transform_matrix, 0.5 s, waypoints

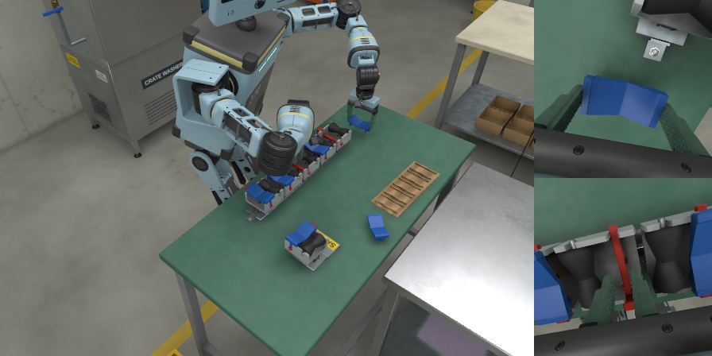R 286 -125 92, 0 0 -100, -34 -94 0, 21. L 447 208 63, 0 0 -100, -95 32 0, 93. Base. Camera 639 -1271 1150, -27 67 -69, 93 36 -3
right matrix: 0.940 -0.341 0.001 0.286 -0.341 -0.940 -0.001 -0.125 0.001 0.001 -1.000 0.092; gripper: 0.021
left matrix: -0.317 -0.948 0.001 0.447 -0.948 0.317 -0.001 0.208 0.001 -0.001 -1.000 0.063; gripper: 0.093
base: 0.000 0.000 0.000

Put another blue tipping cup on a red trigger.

right matrix: 0.984 -0.178 0.000 0.352 -0.178 -0.984 -0.003 -0.156 0.001 0.003 -1.000 0.124; gripper: 0.095
left matrix: -0.326 -0.945 0.001 0.416 -0.945 0.326 0.000 0.154 0.000 -0.001 -1.000 0.140; gripper: 0.087
